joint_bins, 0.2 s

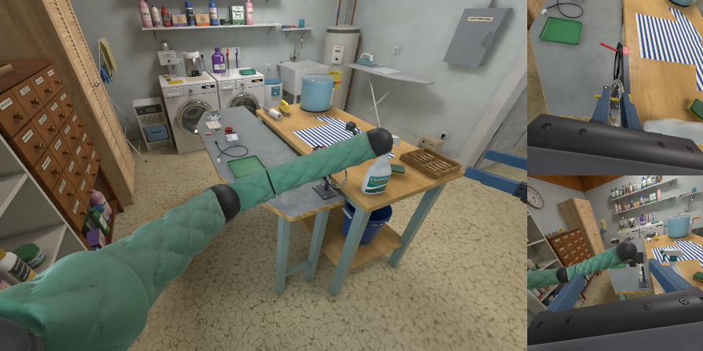R joints 17 35 12 131 -93 63 -17, 656 -288 1251, 58 81 -7, 81 -59 -3, 110. L joints 63 9 -61 82 9 -105 -100, 957 -30 1044, 61 40 -68, 55 -84 0, 19. Torso joints 734. Camera 148 22 1509, 77 25 -59, 31 -95 -1

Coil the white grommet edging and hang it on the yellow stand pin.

128 128 128 128 128 128 128 255 130 133 131 144 131 116 126 136 128
